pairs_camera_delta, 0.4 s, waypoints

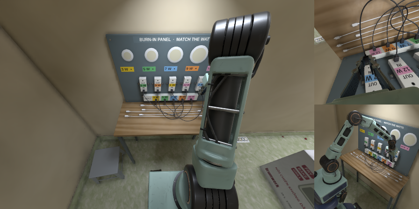R 335 -91 780, 0 38 93, -100 0 -1, 16. Base. Camera 684, 0 -69 -72

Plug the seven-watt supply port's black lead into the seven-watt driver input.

position x=-1 y=-10 z=+10 rotation rx=+0.3 ry=-0.6 rz=-0.6 grip=-8 | base forward=+0 left=+0 turn_left=+0.0
